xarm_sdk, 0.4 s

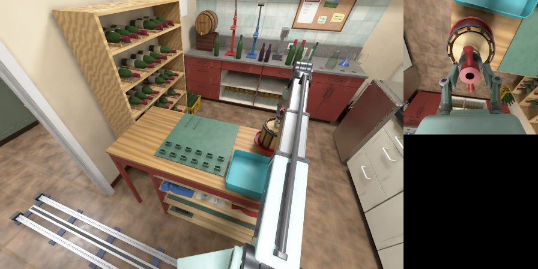R 695 -405 306, 0 -1 -100, 27 96 -1, 53. Base. Camera 37 157 828, 72 -11 -69, -15 -99 0
arm.set_servo_cartesian([695.2, -405.3, 305.6, -179.5, 0.0, 164.6])
arm.set_gripper_position(465)
base.move(0.0, 0.0, 0.0)

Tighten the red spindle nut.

arm.set_servo_cartesian([695.8, -401.2, 329.6, -179.4, 0.0, 164.6])
base.move(0.1, 0.1, 0.0)
